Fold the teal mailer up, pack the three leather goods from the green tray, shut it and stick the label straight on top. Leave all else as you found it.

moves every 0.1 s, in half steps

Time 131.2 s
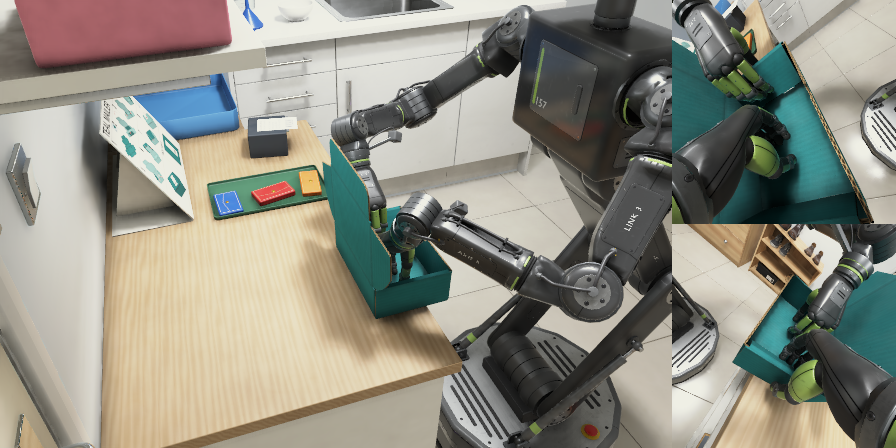C536 R516688504500600500532500405036t515524625i521575626m504575625r487572622l472573609e546653585 L526695469505599490546489412024t515472624i521433625m504433625r487434621l473431609e595657415

R499502510t500505500m501500500r500500499l500495500
R501500512t500505500m500500499r500500499l500495500
R501500512t500505500m499500500l500495500 Li501486503m501500500
R499500512t500505499r501500500l500495500
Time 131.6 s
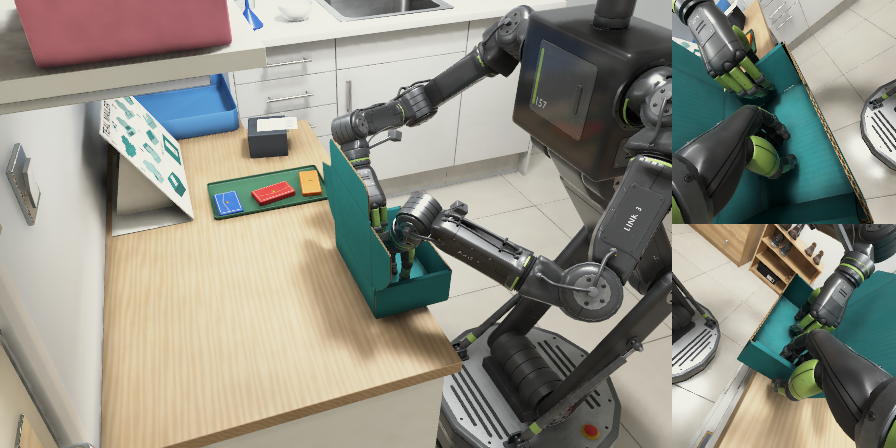C536 R516688506500600500532500405032t515529625i521575626m504576625r487573621l472568609e547653587 L526695469505599490546489412024t515472624i521433625m504434625r487434621l473431609e595657415

R499498508t500505499m500500501l500495500
R500494504t500504500l501500500
R500492502 Lm499500500
R498490502t500502500m500500499 Li501486502
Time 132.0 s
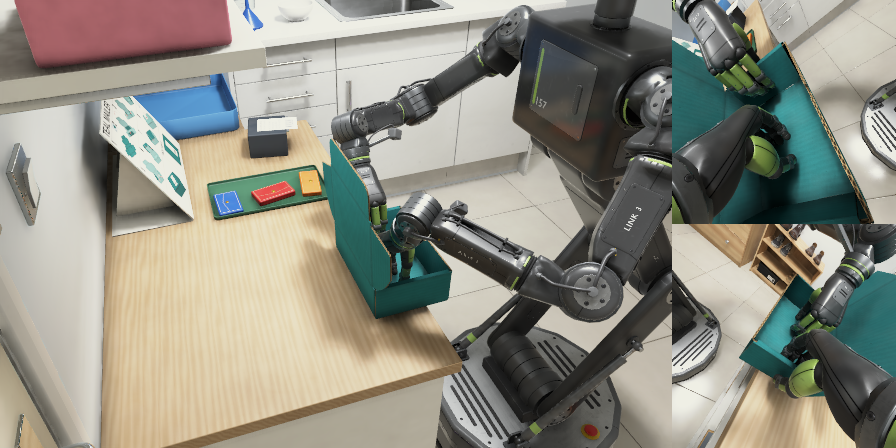C536 R516688507500600500532500405026t515534624i521575626m504576626r488573622l472567610e547653588 L526694469505599490546489412024t515472624i521433626m505434625r487434621l473431609e595657415

R498490502t500503500
R498490502t500503500
R498490500t500503500 Li500486502
R498490500t499503500
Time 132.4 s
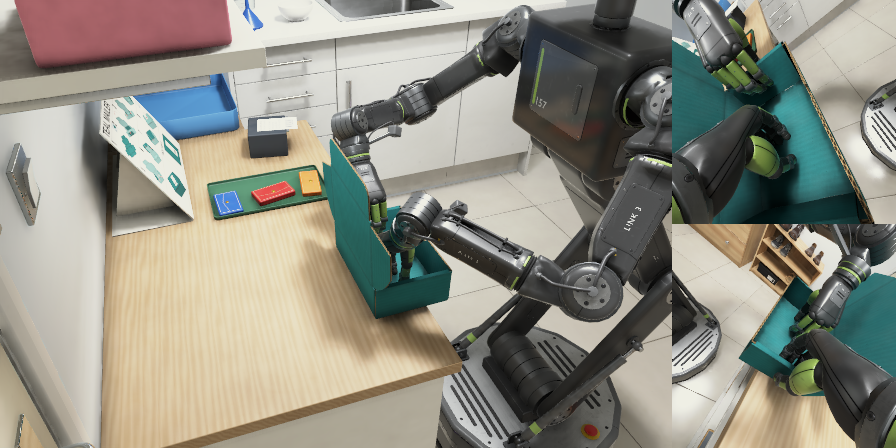C536 R516686507500600500532500405024t516537625i521576626m504576625r488574622l473567609e547652588 L526694469505599490546489412024t515472624i521433625m504434625r487434621l473431609e595657415

R500492500t500499499l500504500
Rt501511495i500491498m500497499r500498500
Rt503524489i500483496m500493498r500497499 Li501486502
Rt504533483i499478494m500490498r500495499
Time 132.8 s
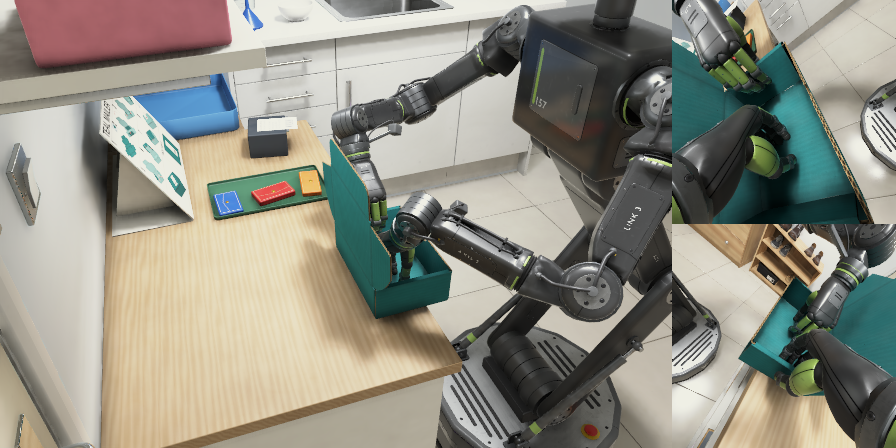C536 R516686507500600500532500405020t515539623i521574625m504575625r488573622l473571609e546652588 L526695469505599490546489412024t515472624i521434625m504434625r487434621l473431609e595657415

Rt504530484i499482495r500496499l500499500
Rt504528485l500498500
R500494494r500496500
R500492494l500500499
R500492494r500496499l500501500
R500490494 Li501485503
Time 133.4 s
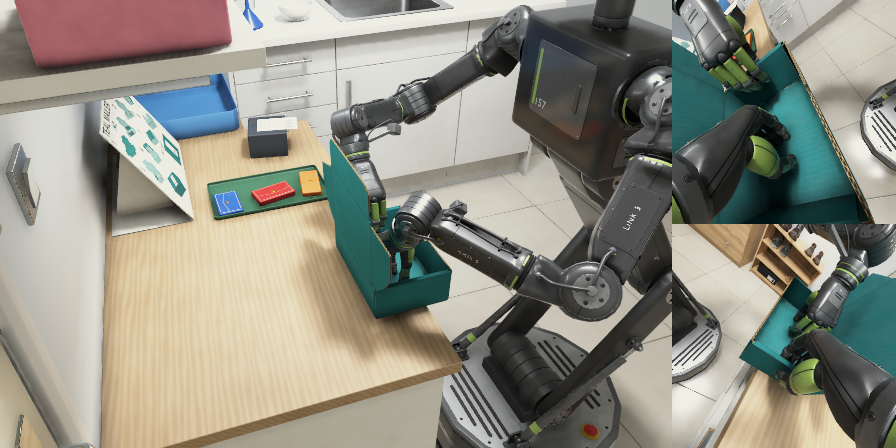C536 R516686508500600501532501405013t515542623i521570625m504571624r488570621l473571609e546652588 L526695470505599490546489412023t515472624i521434625m504434625r487434621l473431609e595657415

hold
Rt504529485i500482495m501494498l500498500
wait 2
R500488494
R500486494l500501500 Li501484502
R502486494
R502484494
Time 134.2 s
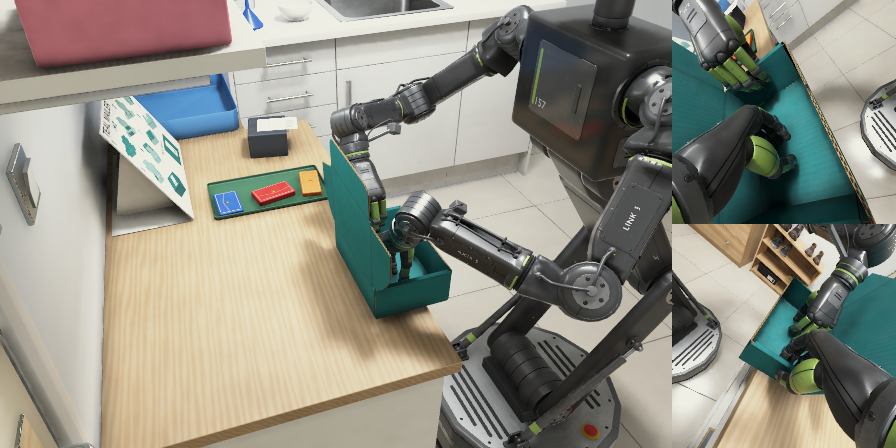C536 R516685508500600501532501405013t516542623i522570625m505571624r488570621l473569609e546652588 L525695470505599490546489412023t515472624i521434625m504434625r487434621l473431609e595657415

Li500484502
Rt504530484m500493498l500498500
hold
Li500483503
hold
R500486496 Lm501500500
R500484496
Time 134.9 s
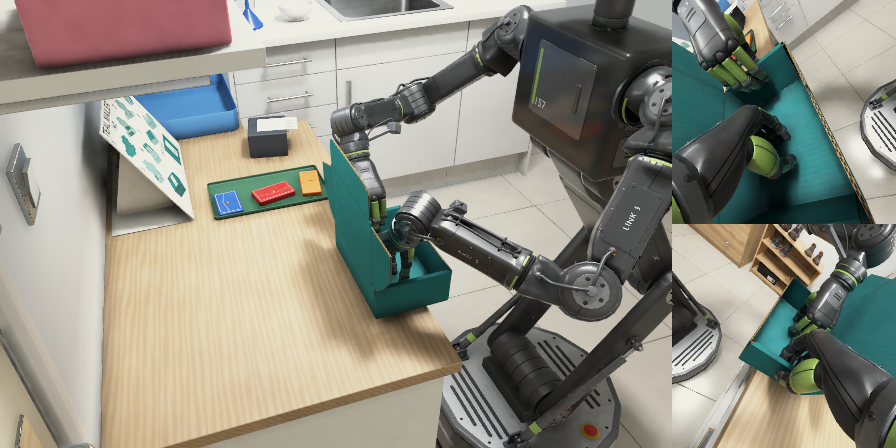C536 R516685508500600501532501405013t516542623i522569625m505570624r488569621l473568609e546652588 L526694470505599490546489412023t515472624i521435625m504434625r487434621l473431609e595657415

R500482496
R500482496
Rt504531483i499483495r500497500 Lm499500500
Rm500494498 Li501482502
hold
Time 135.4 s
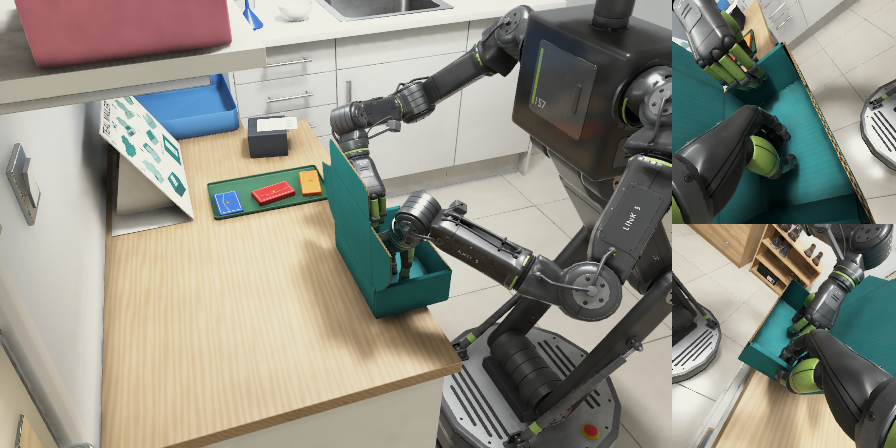C536 R516684508500600501532501405011t516543623i522568625m505569624r488568621l473568609e546652588 L525694469505599490546489412023t515472624i521434625m504434625r487434621l473431609e595657415

Rr501496499
R502490494t503524489i499487497m500495499r500497499
R503492492t501508497i500496499m500498499r500499500
R505494490t500499500i500501500m500501500r500502500l500501500 Li501482502
R505498488t500498499i500504500m500504500r500504500l500504500
R505506490t500498499i500507500m500507500r500506500l500506500
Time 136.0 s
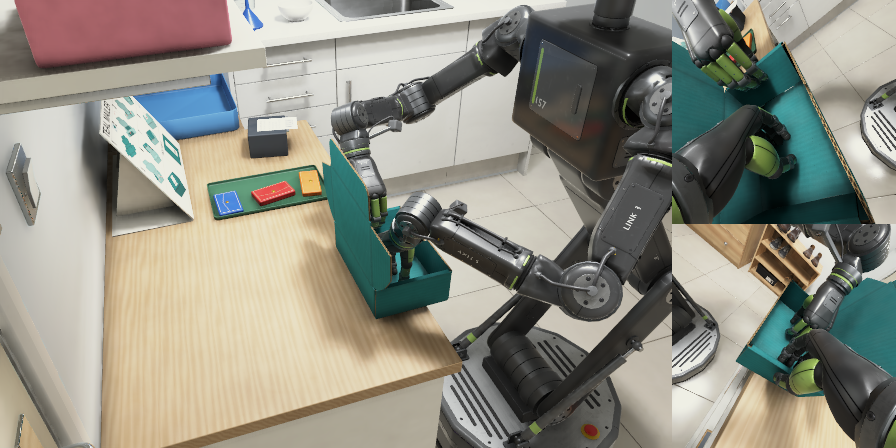C536 R516683507500600500532500405016t516538625i522569625m505569624r488569621l473568609e546652587 L526695469505599490546489412024t515472624i521434625m504434625r487434621l473431609e595657415

R502520494t500488499i500508500m500509501r500504500l500504500
R502528498t499486499i500507500m500508501r500499500
R502532500t499487499i499505500m500504501
R500528500t500495500m500500501
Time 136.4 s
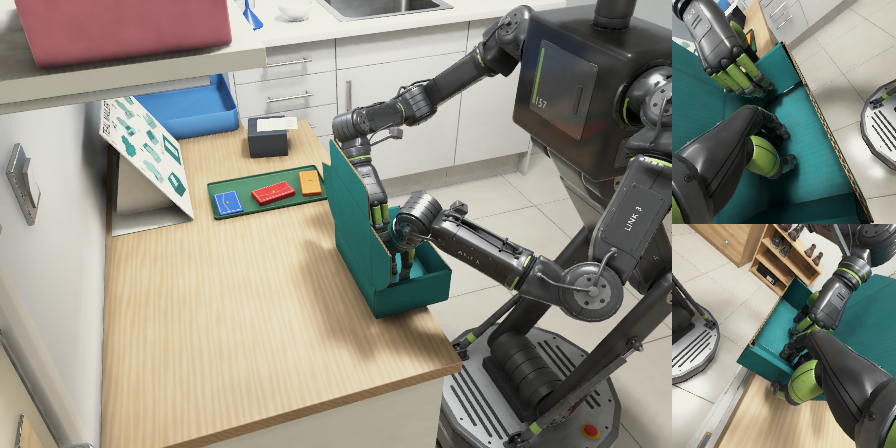C536 R517688505500600500532500405042t515522624i521579625m504579625r488572621l473573609e547653587 L526695469505599490546489412024t515472624i521433625m504434625r487434621l473431609e595657415

R500518500t500501500i500496500m500495500r500498501
Ri500492500m500493500 Li501484502
Ri500492500m500493500
hold
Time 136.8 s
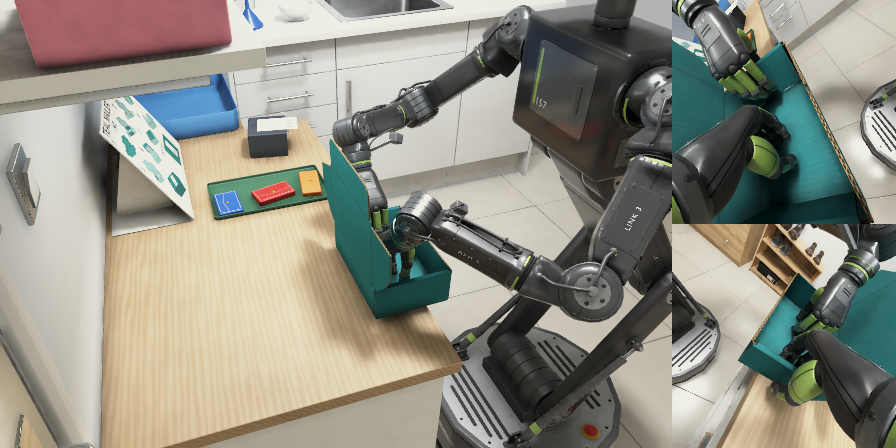C536 R517690505500600500532500405035t515523624i521573625m504573625r488571622l473573609e547654587 L526695469505599490546489412024t515472624i521433625m504434625r487434621l473431609e595657415

Ri500497500
Rm499497500 Li501485502
Ri500497501
R498498502t500503501i500501500m500499500r500494500l500495500
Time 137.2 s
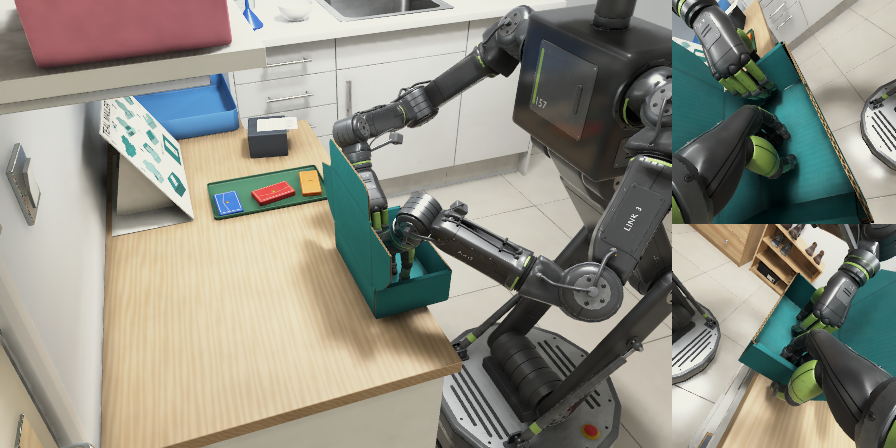C536 R517690505500600500532500405033t515523624i521571626m504571626r488570622l473573609e547654587 L526695469505599490546489412024t515472624i521433625m504434625r487434621l473431609e595657415

R498498504m500500499 Li501485503
R498500506t500504500r500499499l500495500
R498500506t500505500l500495500
R498500506t500505500r500499499l500495500
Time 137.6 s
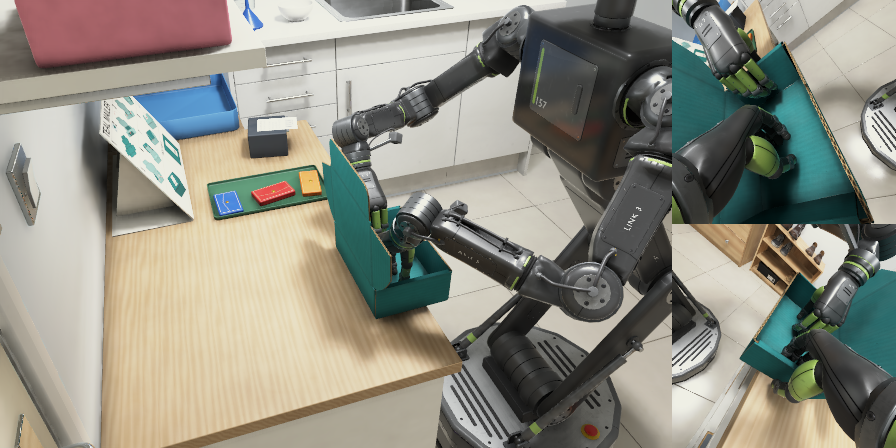C536 R516690506500600500532500405031t515526624i521572625m504571625r487570622l473567609e547654587 L526694469505599490546489412024t515472624i521433626m504434625r487434621l473431609e595657415

R497498508t500504500m500500501r500499500l500495500 Li501485502
R498498506t500504500l500499500
Rt500504500l500500499
R498500504t500504500m500499499r500498499
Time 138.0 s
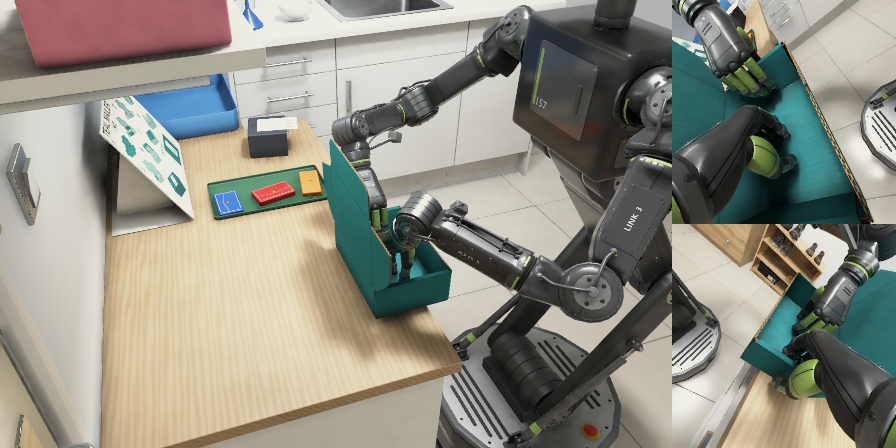C536 R516690507500600500533500405026t515533625i521573625m504573626r487571622l472566610e547654588 L526694469505599491546489412024t515472624i521433626m504434625r487434621l473431609e595657415

Rt500504500
Rt500504500 Li500486502
R498496504t500504500r500498499
R498494504t500503499i500498500l500503500
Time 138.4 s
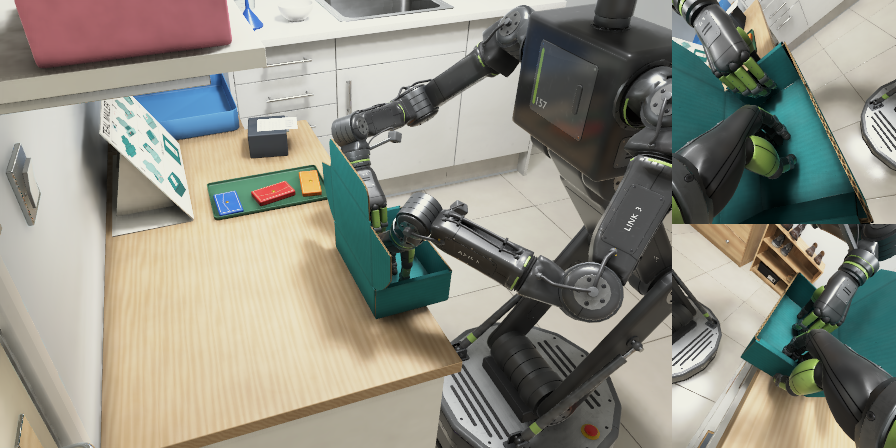C536 R516690507500600500533500405022t515536625i521574625m504574625r487572622l472567609e547653588 L526694469505599491546489412024t515472624i521433626m504434625r487434621l473431609e595657415

R498494502t501516493i500490498m501494498r501497499 Li501486502
R498492502t503527486i499483496m501490497r501495499
R498490500t504531483i499480494m501488496r501494499
R498488500t504529485l500499500 Li501486502
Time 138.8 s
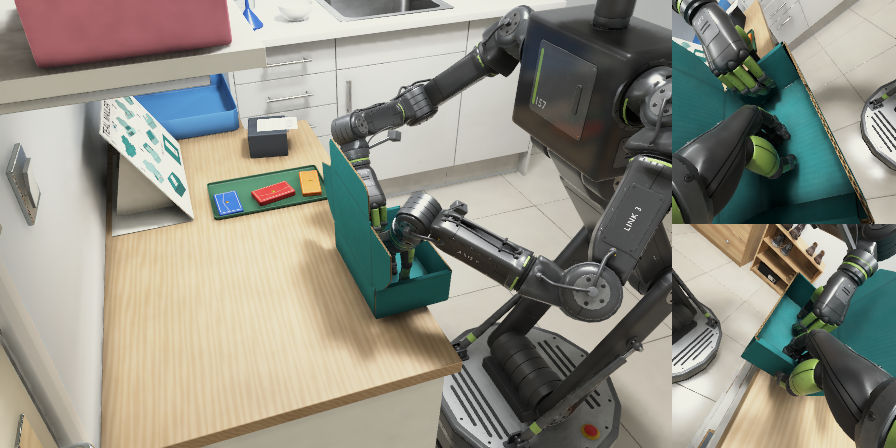C536 R516689507500600501532500405018t516540623i521573625m504573625r488572622l472569609e547653588 L526694469505599491546489412024t515472624i521434626m504434625r487434621l473431609e595657415

R500486500m500489497r500493498
R500482498
Rt503527486i500485496r500495499l500498500
R502482494t503526486m500494498
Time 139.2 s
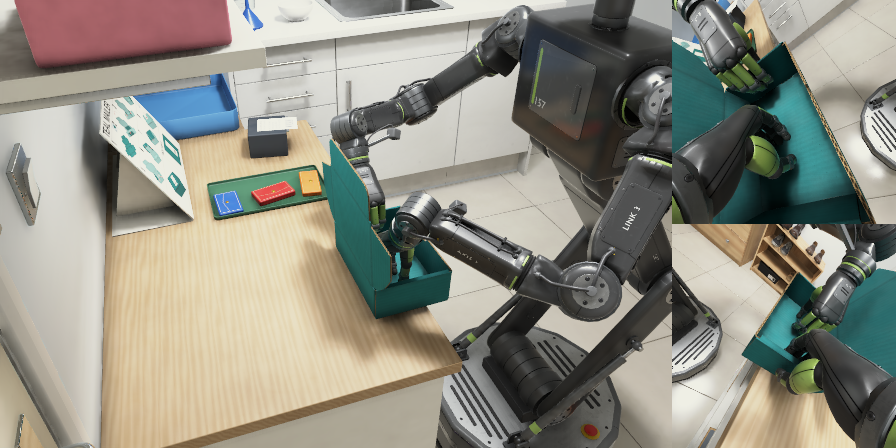C536 R516689508500600501532501405005t516545622i521564624m504565623r488566620l472568609e547653588 L525695470505599490546489412023t515472624i521435625m504434625r487434621l473431609e595657415

R503482492i500488497r500497500
R503482492t503525486i499487496m500494498r500496499l500498500
hold
R501484492t503526486i499486496r500496499 Li500484502
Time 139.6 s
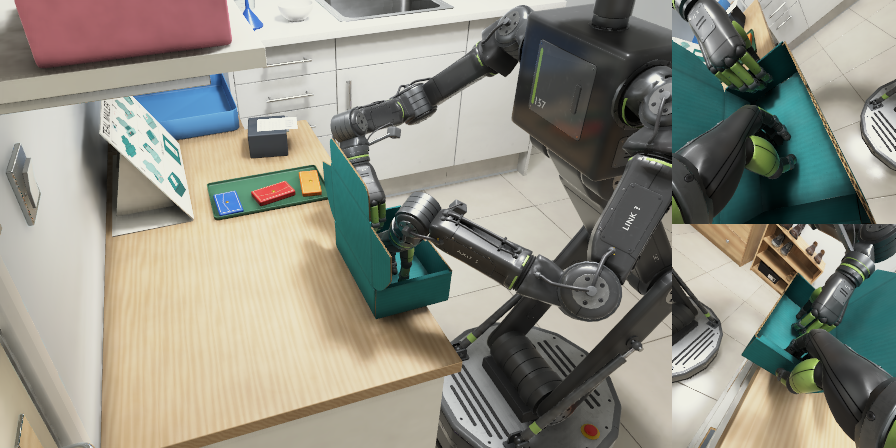C536 R516688508500600501532501405004t516545622i520564624m504565624r487565621l472565609e547653588 L525694470505599490546489412023t515472624i521435625m504434625r487434621l473431609e595657415

Rl500499500 Lm501499500
Ri500486495l500498500 Li500484503
R503490492t502517492i500491497m500496499r500498499l500499500 L509524491i500484503
R503496492t500503499i500499500m500499500r500499500l500501500 L507510489494498496500
R503492492t500499500i500502500m500502500r500502500l500503500 L503490488494496498500
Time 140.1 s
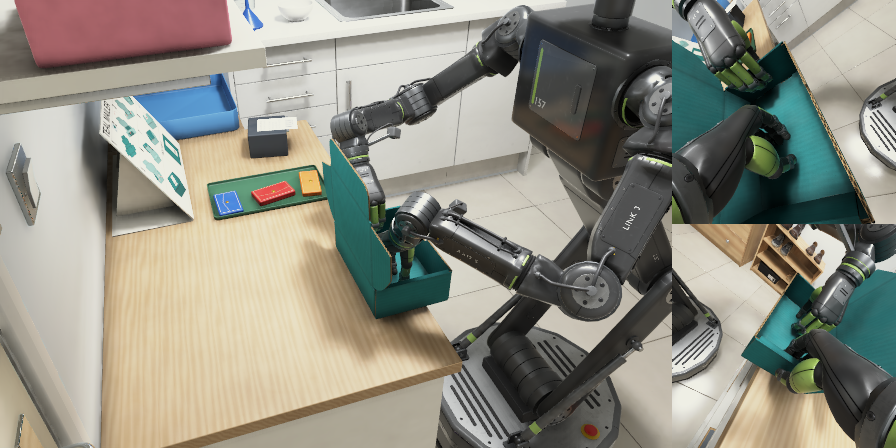C536 R516688508500600501532501405006t516544623i520564625m504565624r487565621l472565609e547653588 L526694469506599490546488412025t515472624i521432626m505433625r487434621l473431609e595656414

R502474494t500497499i500505500m500505500r500505500l500505500 L499464492
R504456496l500503500 L498436496498498500500m499500500
R502446500m500502500r500501500l500501500 L500410498498498500500i500509499
R504444502t500491501i500499500m500498500r500497500 L502408498i500514498
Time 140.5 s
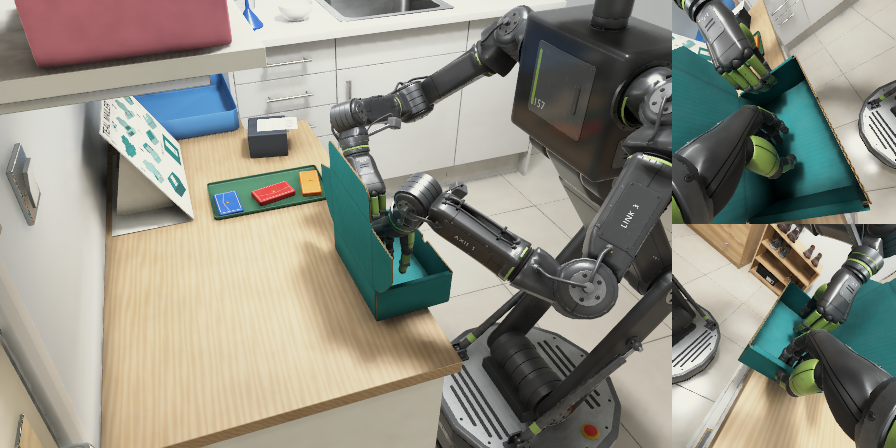C536 R515680507500600500532500405013t516541622i520569625m504569624r487569621l473569609e545650588 L525682467507599488548486413030t515472624i521421627m504433625r487434621l473431609e591652413

R504450500t500489502i500497501m500496501 L502428500i500512498
R502464500t499490502m500497501r500499501 L502456500
R500480500t499494501m500499501 L502480500
L502494498
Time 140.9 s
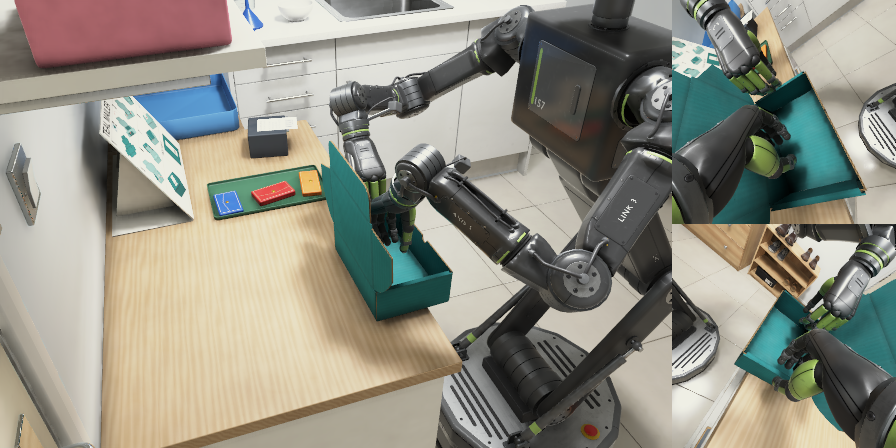C536 R516672507500600500532500405021t515530624i520566626m504566625r487567622l473569609e542648588 L525671468507599488548486413024t515472624i521433625m504433625r487434621l473431609e587648412

R502498498t500498500
hold
Rt500499500
hold
R504498500
L502500498
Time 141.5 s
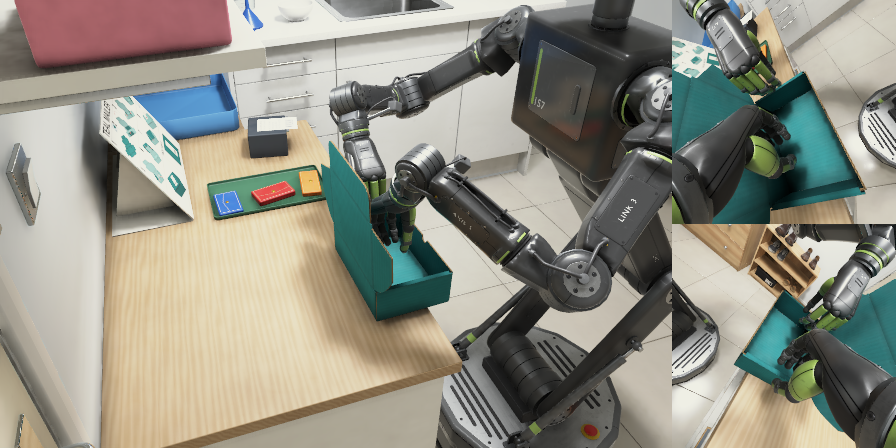C536 R516672507500600500532500405024t515528624i520566626m504566625r487567622l473569609e542648588 L525671468507599488548486413024t515472624i521433625m504433625r487434621l473431609e587648412

hold
hold
R499506512500498500500 L511500483504504502500
R494514522 L523502464508510505500
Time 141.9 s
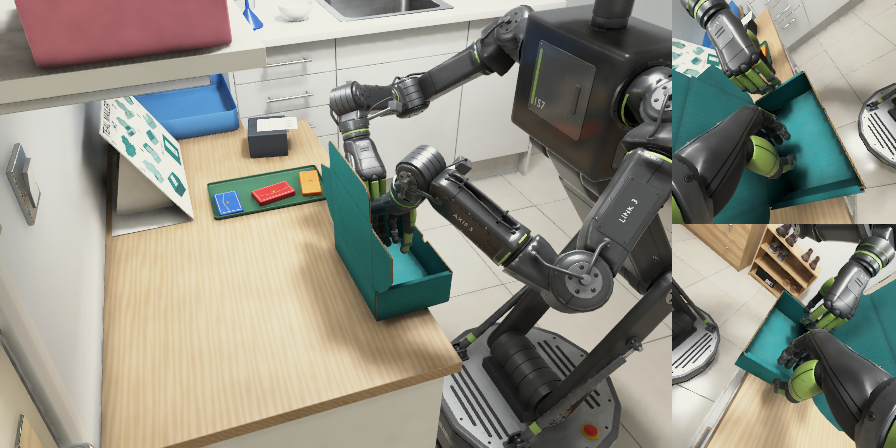C536 R515673508500600500533500406024t515528624i520566626m504566625r487567622l473569609e543648589 L526672466506599488547487413024t515472624i521433625m504433625r487434621l473431609e589649411

R497520516500498500500 L537506443514514505500
R502524504 L542510427516518505500
R502526500 L534520432514516505500
R502526500i501502500 L522530452510510505500
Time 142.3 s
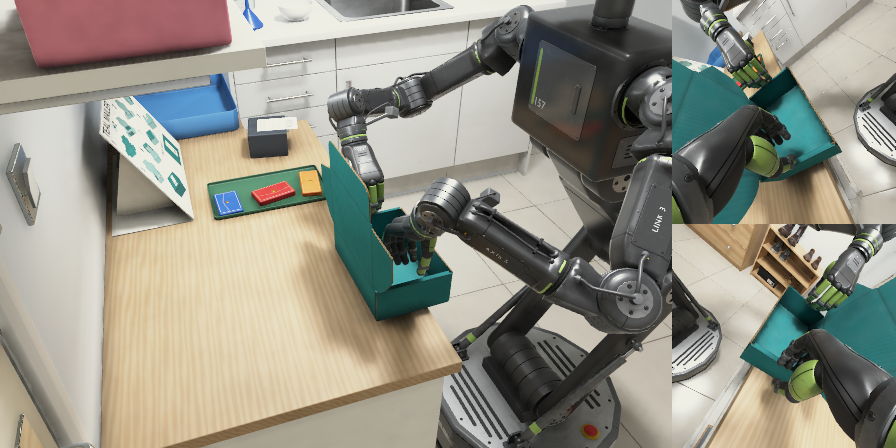C536 R515677510500600499534500406021t515528624i520562625m504565624r487567622l473569609e544649590 L533674453501600498537498407024t515472624i521433625m504433625r487434621l473431609e603650401

R502524502m500502501 L508540473504506502500
Ri501507501 L499548490
R502510506i501508502m500505503 L496546500
R502498504i501509503 L498536502
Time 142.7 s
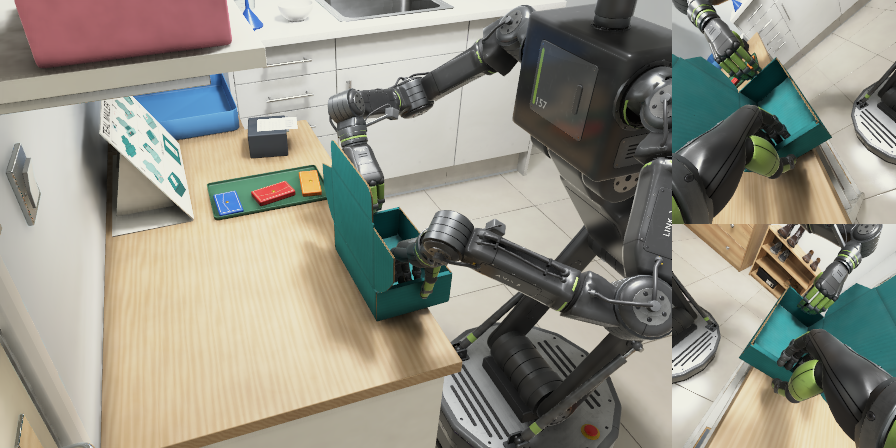C536 R515677510500600499534499406021t515528624i521562624m504565623r487567622l473569609e545649590 L534684449500600500534500406024t515472624i521433625m504433625r487434621l473431609e607652401

R502478502i500509502m499505503 L502520502
R504464498i500507502m499503502
R505470488i500501500m500499500
R504488478i500496499m500498499
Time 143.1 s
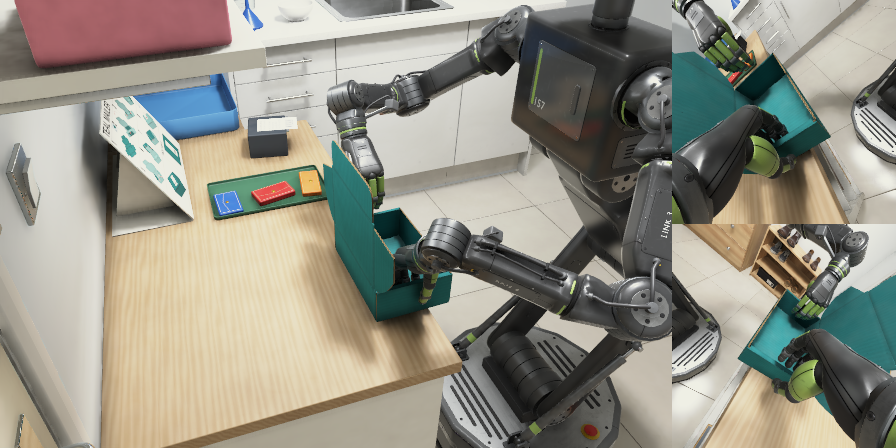C536 R515672509500600500534500406027t515528624i521571626m504569626r487567622l473569609e543647589 L534687449500600500534500406024t515472624i521433625m504433625r487434621l473431609e608653401

R502498476
R500502478m500499499
R501516488i500499500
R504530496
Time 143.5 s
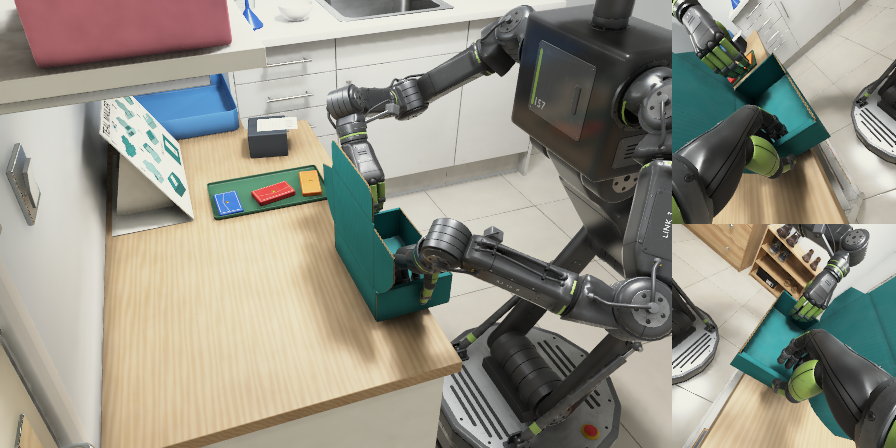C536 R515674505500600500534500406024t515527624i521567625m504566625r487567622l473569609e542648585 L534687449500600500534500406024t515472624i521433625m504433625r487434621l473431609e608653401

R504540500
R502542502
R502540502
R502534500
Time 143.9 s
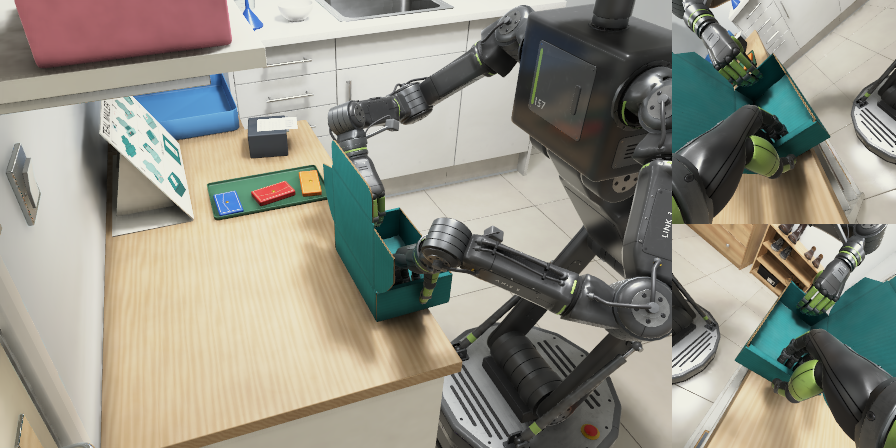C536 R515683505500600500534500406024t515527624i521567625m504566625r487567622l473569609e544651586 L534687449500600500534500406024t515472624i521433625m504433625r487434621l473431609e608653401

R502520500
hold
hold
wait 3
R500496502
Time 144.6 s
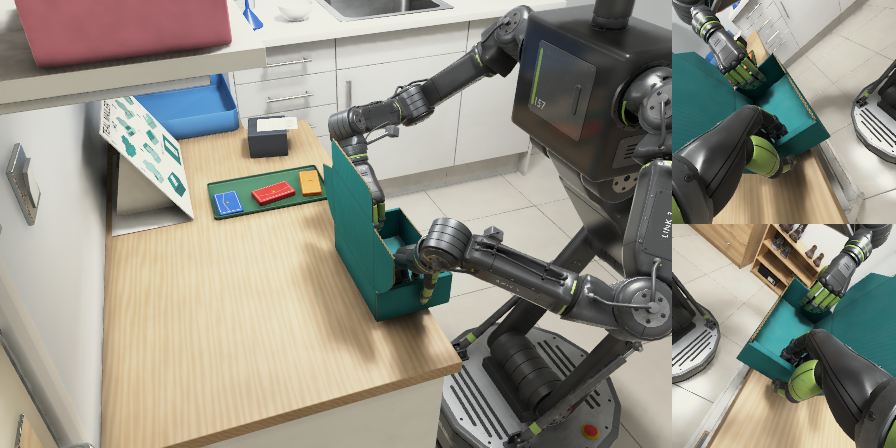C536 R515686505500600500534500406024t515527624i521567625m504566625r487567622l473569609e545652586 L534687449500600500534500406024t515472624i521433625m504433625r487434621l473431609e608653401

hold
hold
hold
Rt500504500i500495500m500496500r500495500l500495500 L500496500t500496500i500505500m500505500r500504501l499505500
R500498500 L498496498
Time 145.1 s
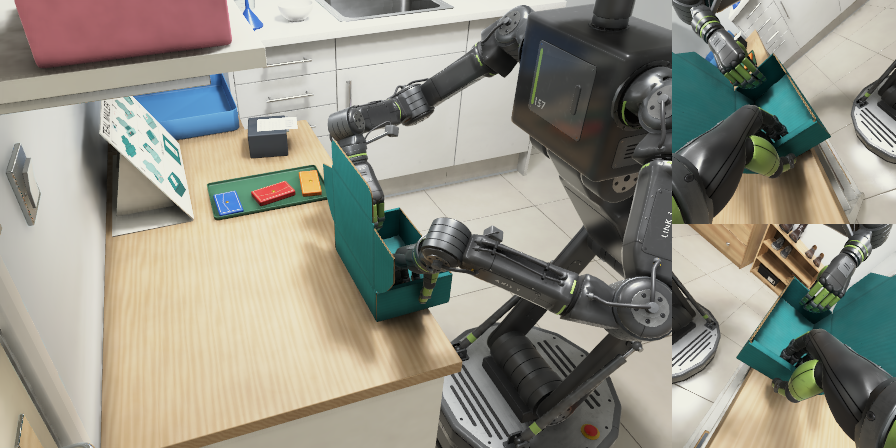C536 R515685505500600500534500406020t515529624i521564625m504564625r487564622l473566609e545652586 L534687449500600500534500406020t515470624i521436626m504436625r487436622l472434609e608653401

R500498498t500504500i500495500m500495500r500494500l500495500 L496498498t500496500i500505500m500505500r500505500l500505500
R500498498t500504500i500495500m500495500r500494500l500495500 L498498498500502500500t500496500i500506500m500505500r500506500l500506500
R500498498500502500500t500504500i500495500m500495500r500494500l500495500 L498498498t500496500i500505500m500505500r500506500l500506500
Rt500504500i500495500m500495500r500494500l500495500 L498498500t500496500i500506500m500505500r500505500l500506500
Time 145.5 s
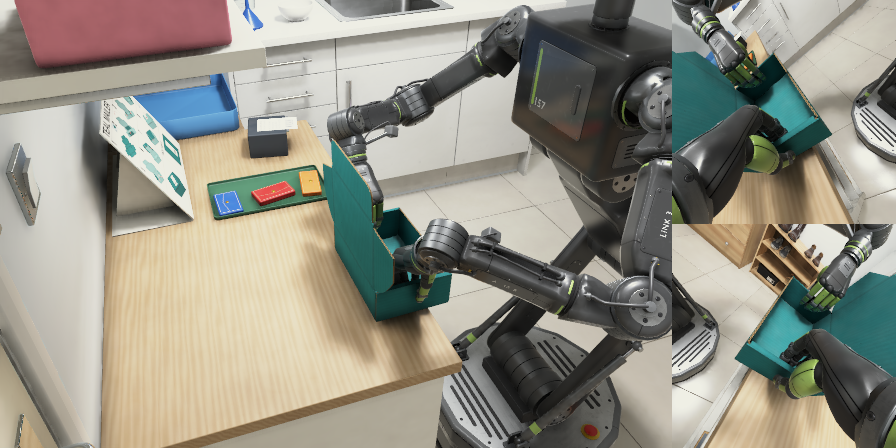C536 R514685504500600500533500406010t515534624i521559626m504559625r487558622l473560609e545652585 L533687448500600500533500406009t515465624i521441626m504441626r487442622l472441609e607653401

R498498504t500504500i499500500m500498500r500500499l500495500 L496498502t500496500i500501500m501500500r500501500l500506500
R493498509t500502500i500501500m500501500l500495500 L494498505t500499500i500502499m500501500r500502499l500505500
R486500519t501512496i499492497m500496498r501496498 L487500515t501487495i499509497m500504498r501503499l500502499
R480500528t503524490i499483494m501491496r501496499l501498499 L480500524500500500500t503474488i499516493m500508496r501505498l501503499
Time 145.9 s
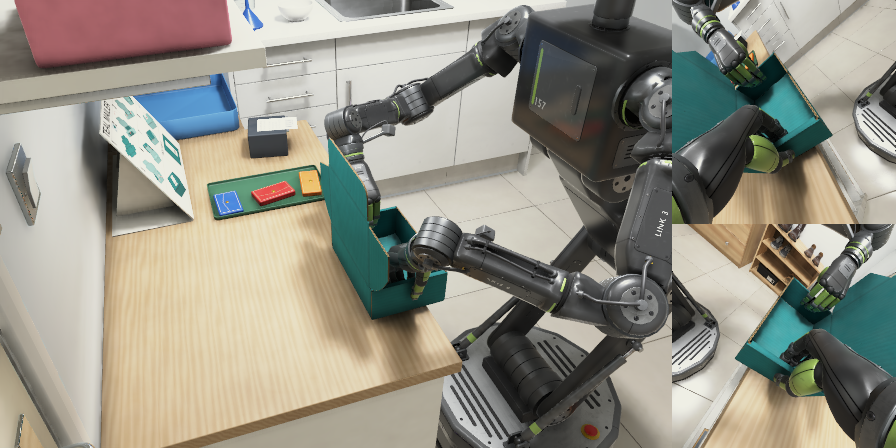C536 R513685506500600500533500406007t515537624i521558626m504558625r487558621l472556610e545652586 L531687450500600500533500406006t515464624i521444625m504443625r487443622l472445610e605653403

R473498536t504533483i499479491m501489495r501495498l501497499 L473498532t504465482i499519491m501510495r501505498
R469498540500502500500r501495498 L469498536500500500500m501509496
R464498543t504532483i499480491m500489495 L467498539
R462498547 L464498543i493518492
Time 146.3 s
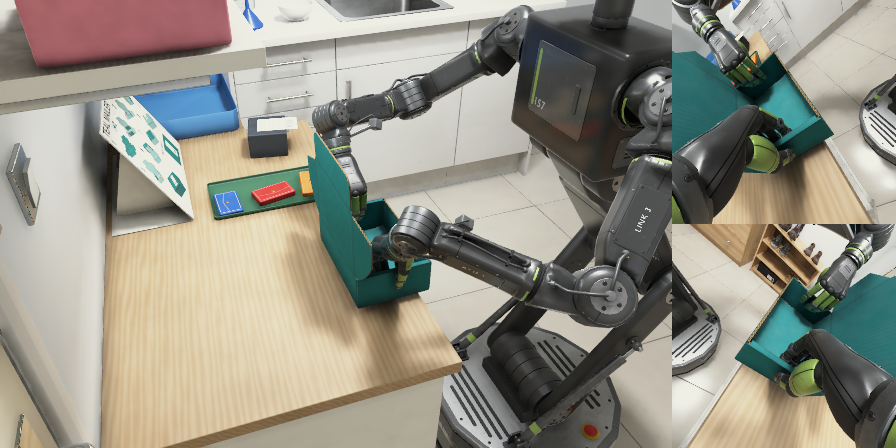C536 R505685515500600500533500406004t515538624i521556625m503557625r488557621l472556609e544649589 L523687459500600500533500405004t517463624i528445625m504445624r488444621l474445609e597653409

R460498549 L462498543
R462498547500504500500r500496499 L462498543500502500500
R464498545 L465498541i491519491l500503499
R467498541 L469498538
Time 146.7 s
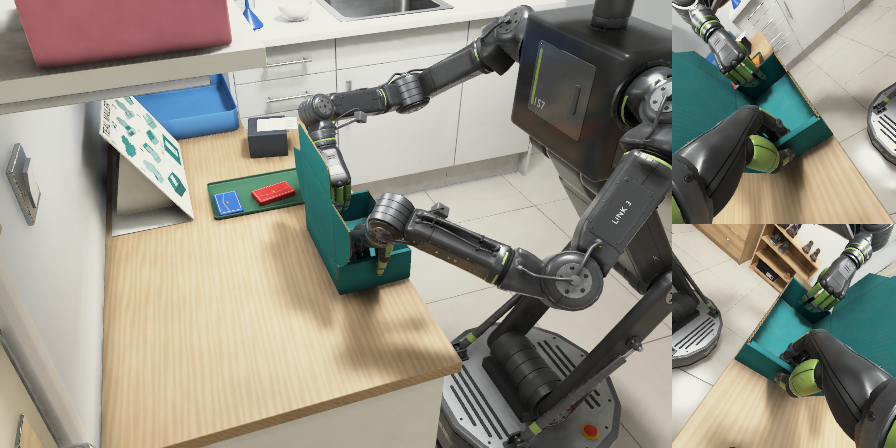C536 R496685524500600500532500405004t515538624i522556625m503557625r487557622l472556609e543646591 L514687469501600500532500405004t516463624i522445625m504444625r488444621l473445609e587652417

R471498534 L474498530
R478498528 L478498522i500519492l502503499
R486496519 L485496515
R493496511 L491498507
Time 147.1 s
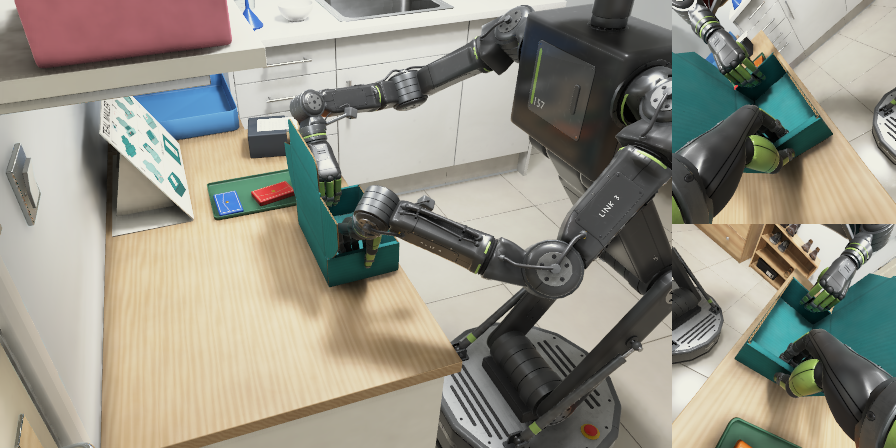C536 R492685530500600500532500405004t515538624i522556625m503557625r487557622l472556609e542645592 L509687474501600500531500405004t517463624i523445626m504444625r488444621l474445609e582651422

R498498506 L498498502
hold
Li496520490l500502499
hold
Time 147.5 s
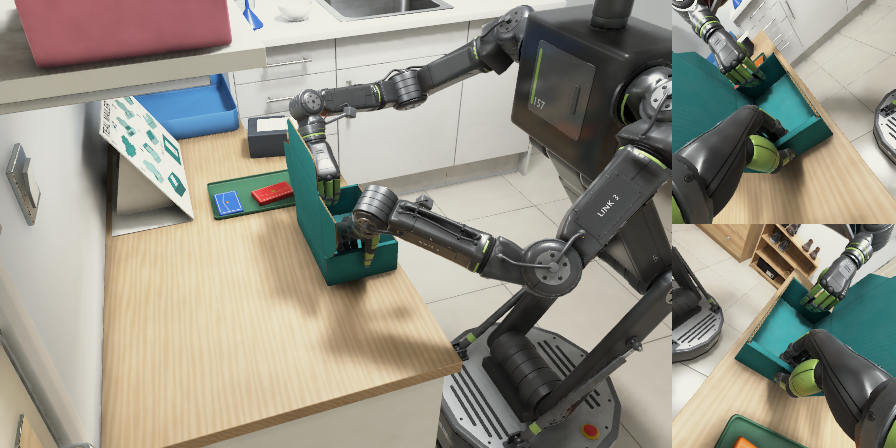C536 R491685530500600500532500405004t515538624i522556625m503557625r487557622l472556609e542644592 L509687474500600500531500405004t516463624i521445626m504444625r488444621l473445609e581651423

Rt502525489i498485494m501492497 Lt501474488i498515493m500506497r500503499
Rt501509497i499495498m501497499r500499500l500499500 Lt501491497i501506498m500502499r500501500l501501500
Rt500499500i501501500m500501500r500501500l500501500 Lt501501500i501499500m500499500r500499500l501499500
Rt500497500i501503500m500503500r500503500l500502500 Lt500503500i501497500m500497500r500497500l500497500
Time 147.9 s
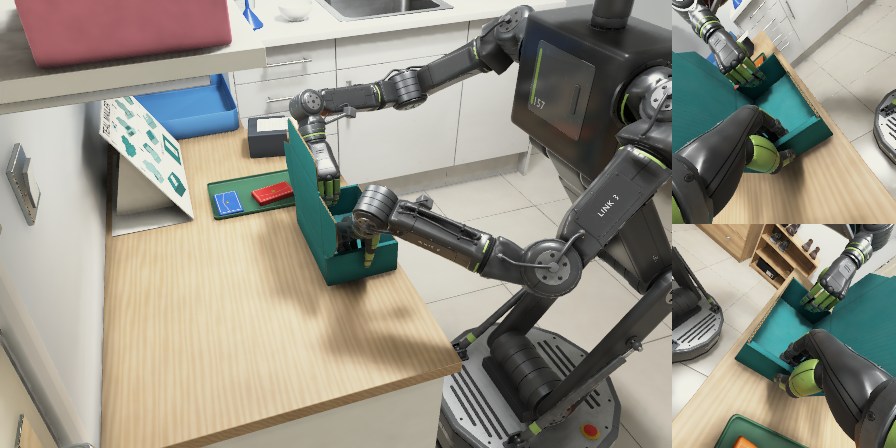C536 R491685530500600500532500405006t515536624i521557626m503558626r487558622l472557610e542644592 L509687474500600500531500405006t517464624i522443626m504443625r488443622l474444609e581651423

Rt500496500i501505500m499505500r500504500l500502500 Lt500505500i502495500m500495500r500496500l500496500
Rt500487500i500512500m500513500r500514500l500513500 Lt499513500i501486500m500487500r500486500l498484500
Rt500490500i499511499m500510499r500510500l500516499 Lt499510500i499486499m500489500r500491500l499487500
Ri499506500m501505500l500511499 Lt499506500i498493499m500494500r500493500l500492500
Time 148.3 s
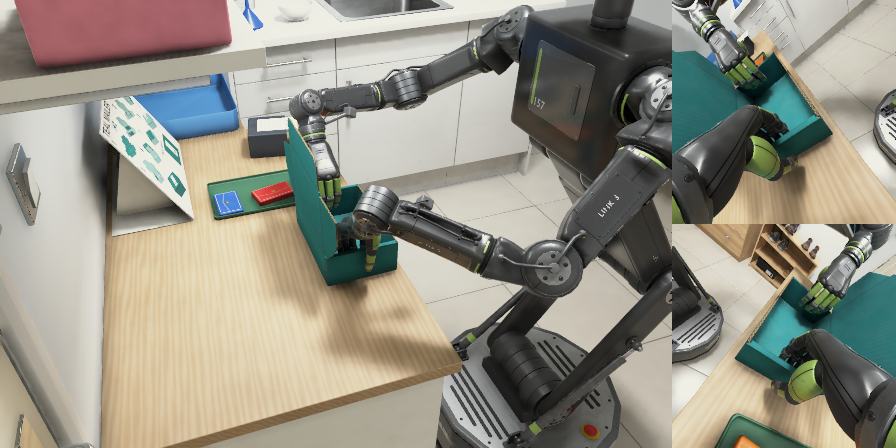C536 R491685530500600500532500405029t515525624i521569625m503570625r487570622l473571609e542644592 L509687474500600500532500405031t516476624i523429625m504430625r488432622l472429609e582651423

Lt499501500i498500500l500498500
hold
R504494498l500499500 L504494498
R504476500 L504478500
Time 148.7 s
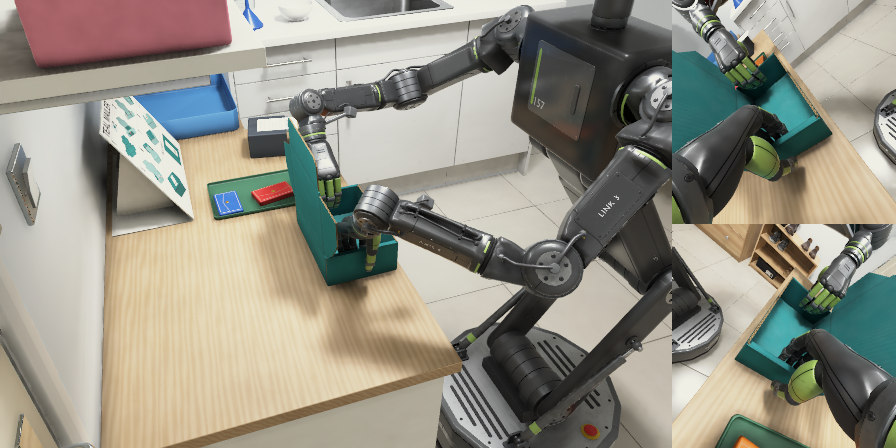C536 R491685530500600500532500405030t515524624i521570626m504569626r487570622l473572609e542644592 L509686474501600500532500405031t515476624i521430626m504430625r488430622l473428610e582651422

R504456502 L508458501
R507434511500502502500 L518438495500498500500
R512422525500506500500 L529428486500496500500
R508424555500526500500 L545428464500492500500
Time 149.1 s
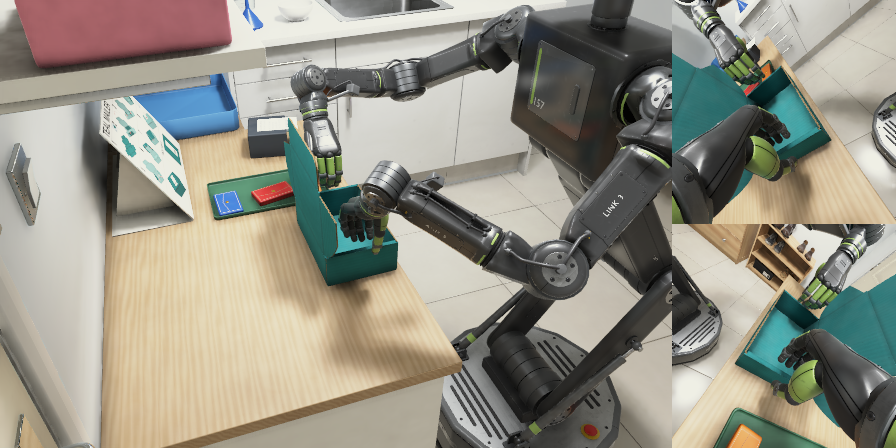C536 R493671535500600500527500404030t515524624i521570626m504569626r487570622l473572609e541640596 L514673472500600500534500406031t515476624i521430626m504430625r488430622l473428610e582648419

R501432582500548500500 L557436436500484500500
R496446600500562500500 L565454419500480500500
R490460600500566500500 L566468409500476498500
R490472579500554500500 L564474405500474498500
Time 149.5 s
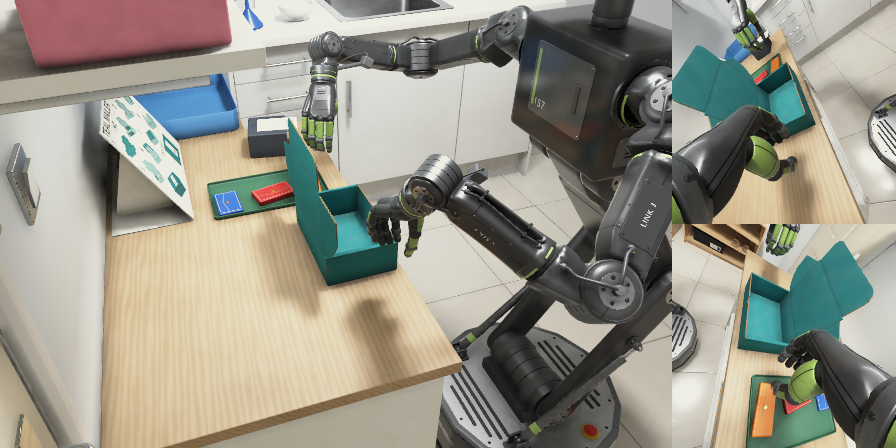C536 R491660556500600500482500402030t515524624i521570626m504569626r487570622l473572609e552633614 L527663454500600500549500413031t515476624i521430626m504430625r488430622l473428610e595647404

R494480552500536500500 L562476403500476500500
R496490524500518500500 L562476403500476500500
R500496506 L564474403502476498500
L564474405500476498500e592474455
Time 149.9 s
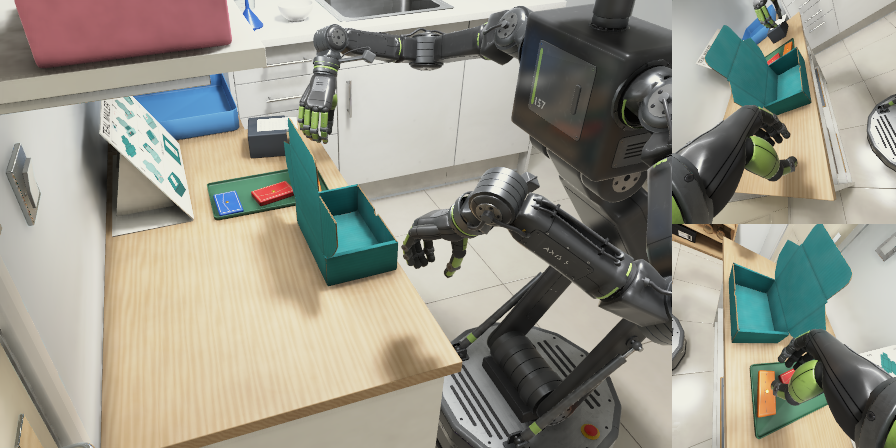C536 R490659561500600500470500405030t515524624i521570626m504569626r487570622l473572609e557630620 L539658435500600500563500422031t515476624i521430626m504430625r488430622l473428610e615643391

L564474405500474498500e593468461
L564474407500474498500
L559476412500478500500
L546480431500484500500
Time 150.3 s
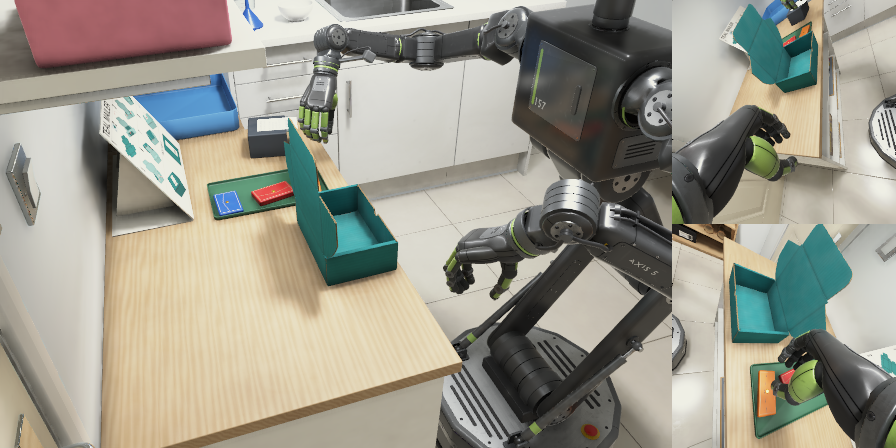C536 R490658561500600500470500404030t515524624i521570626m504569626r487570622l473572609e557630620 L554652413499600500577501437031t515476624i521430626m504430625r488430622l473428610e637634383

L530486456500488498500
L516494479
hold
hold
